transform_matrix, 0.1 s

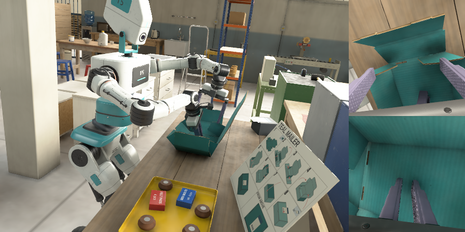R 485 -3 21, 21 37 -90, 2 -93 -38, 19. L 482 124 106, -18 2 -98, 98 -12 -18, 128. Base. Camera 717 -1333 579, -26 91 -32, 95 30 9
right matrix: 0.977 0.020 0.213 0.485 -0.063 -0.925 0.374 -0.003 0.204 -0.379 -0.903 0.021; gripper: 0.019
left matrix: 0.121 0.977 -0.178 0.482 0.993 -0.119 0.022 0.124 0.001 -0.179 -0.984 0.106; gripper: 0.128
base: 0.000 0.000 0.000

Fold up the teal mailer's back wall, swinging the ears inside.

right matrix: 0.980 0.014 0.197 0.483 -0.061 -0.927 0.370 -0.003 0.188 -0.374 -0.908 0.005; gripper: 0.020
left matrix: 0.134 0.966 -0.221 0.473 0.991 -0.130 0.032 0.124 0.002 -0.223 -0.975 0.098
